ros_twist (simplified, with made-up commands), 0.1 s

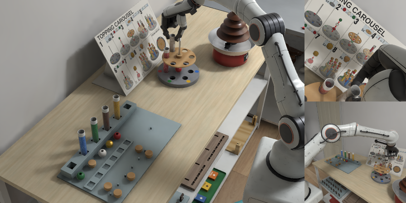R 690 -453 184, 2 2 -100, 100 -5 2, 8, tips 20 46 176, 22 88 178, 9 64 89, -15 61 79, -31 60 72. Base. Camera 114 1178 1290, 29 -70 -66, -92 -39 0

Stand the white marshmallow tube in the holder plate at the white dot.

twist: {linear: {x: -0.003, y: 0.003, z: -0.090}, angular: {x: 0.00, y: 0.00, z: 0.00}}
gripper: {position: 0.000}
thumb: {thumb_x: 0.000, thumb_y: 0.000, thumb_z: 0.000}
index: {index_x: 0.000, index_y: 0.000, index_z: 0.000}
middle: {middle_x: 0.000, middle_y: 0.000, middle_z: 0.000}
ring: {ring_x: 0.000, ring_y: 0.000, ring_z: 0.000}
little: {little_x: 0.000, little_y: 0.000, little_z: 0.000}
cmd_vel: {linear: {x: 0.000, y: 0.000}, angular: {z: 0.00}}
